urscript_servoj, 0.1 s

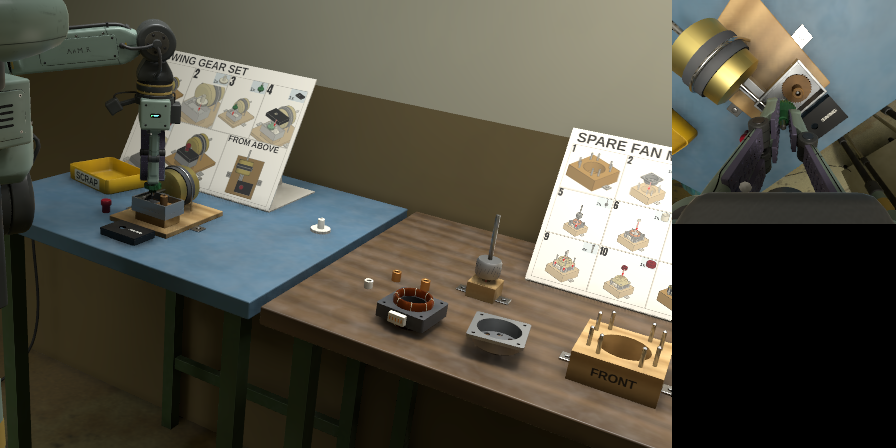R joints -68 104 75 110 -109 -99 1, 663 78 104, 1 0 -100, -72 -69 -1, 9. Torso joints 584. Base. Camera -435 -844 554, 84 41 -34, 47 -88 10
servoj([-1.1798, 1.8209, 1.3010, 1.9139, -1.8953, -1.7267, 0.0122])
rq_move(235)
set_torso([0.584])
set_base([0.000, 0.000, 0.0000])

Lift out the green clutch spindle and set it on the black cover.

servoj([-1.2274, 1.8211, 1.2603, 1.9777, -1.9241, -1.7414, -0.0139])
rq_move(255)
set_base([0.000, 0.000, 0.0001])
